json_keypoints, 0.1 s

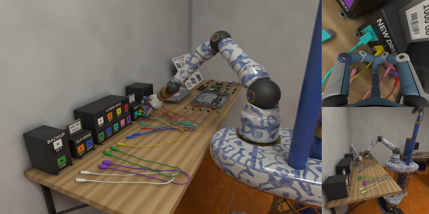R 679 -167 42, 75 0 -66, 32 -87 37, 1, tips 0 -11 132, 4 2 129, -8 6 132. Base. Camera 42 841 494, 43 -83 -34, -89 -45 -4
{"arm": {"points": [588.8, -167.4, 120.7, 675.8, -158.2, 37.9, 682.7, -176.7, 45.7], "thumb": [0.0, -11.2, 132.3], "index": [4.1, 1.6, 129.0], "middle": [-8.4, 5.7, 132.4]}, "base": [0.0, 0.0, 0.000]}

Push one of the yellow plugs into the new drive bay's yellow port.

{"arm": {"points": [598.4, -167.4, 120.3, 685.7, -158.9, 37.8, 692.1, -176.3, 45.2], "thumb": [0.0, -0.4, 126.1], "index": [-1.4, -1.0, 124.5], "middle": [4.5, -2.5, 123.2]}, "base": [0.1, 0.0, 0.000]}
